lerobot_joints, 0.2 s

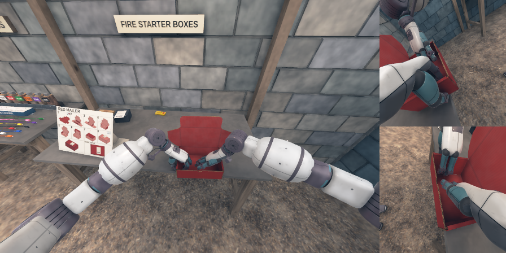R joints 78 44 -74 106 71 -69 0, 604 -99 812, -26 -20 -95, 48 83 -30, 35, tips 73 128 92, 37 177 120, 6 190 126. L joints 52 36 -38 103 73 -79 -47, 619 106 813, 0 1 -100, -5 100 1, 27, tips 21 -35 152, 29 -81 153, 6 -83 153. Torso joints 481. Base. Camera 198 9 1457, 78 7 -62, 10 -100 0
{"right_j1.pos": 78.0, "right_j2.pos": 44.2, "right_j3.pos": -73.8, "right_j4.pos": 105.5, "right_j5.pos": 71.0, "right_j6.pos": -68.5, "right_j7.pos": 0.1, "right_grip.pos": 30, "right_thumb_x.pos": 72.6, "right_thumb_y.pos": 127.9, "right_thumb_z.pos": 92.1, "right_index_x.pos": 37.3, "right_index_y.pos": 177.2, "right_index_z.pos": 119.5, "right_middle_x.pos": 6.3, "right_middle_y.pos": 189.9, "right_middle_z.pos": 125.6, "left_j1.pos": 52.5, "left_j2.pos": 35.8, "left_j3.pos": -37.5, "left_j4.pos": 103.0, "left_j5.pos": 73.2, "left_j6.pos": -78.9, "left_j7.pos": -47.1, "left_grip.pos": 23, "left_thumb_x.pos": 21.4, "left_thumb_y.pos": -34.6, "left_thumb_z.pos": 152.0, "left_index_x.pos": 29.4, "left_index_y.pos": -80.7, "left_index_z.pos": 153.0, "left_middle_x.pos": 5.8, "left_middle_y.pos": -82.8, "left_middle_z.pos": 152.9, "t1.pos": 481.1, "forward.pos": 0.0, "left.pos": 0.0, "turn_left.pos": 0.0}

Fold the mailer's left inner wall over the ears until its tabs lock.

{"right_j1.pos": 80.2, "right_j2.pos": 41.4, "right_j3.pos": -75.4, "right_j4.pos": 102.8, "right_j5.pos": 72.5, "right_j6.pos": -75.1, "right_j7.pos": 1.0, "right_grip.pos": 16, "right_thumb_x.pos": 71.8, "right_thumb_y.pos": 127.6, "right_thumb_z.pos": 92.7, "right_index_x.pos": 37.4, "right_index_y.pos": 177.1, "right_index_z.pos": 119.6, "right_middle_x.pos": 5.8, "right_middle_y.pos": 168.3, "right_middle_z.pos": 145.3, "left_j1.pos": 52.2, "left_j2.pos": 35.8, "left_j3.pos": -37.4, "left_j4.pos": 102.4, "left_j5.pos": 73.7, "left_j6.pos": -78.4, "left_j7.pos": -48.0, "left_grip.pos": 8, "left_thumb_x.pos": 22.4, "left_thumb_y.pos": -50.5, "left_thumb_z.pos": 148.1, "left_index_x.pos": 29.4, "left_index_y.pos": -74.0, "left_index_z.pos": 151.1, "left_middle_x.pos": 5.8, "left_middle_y.pos": -78.8, "left_middle_z.pos": 152.1, "t1.pos": 480.1, "forward.pos": 0.0, "left.pos": 0.0, "turn_left.pos": 0.0}
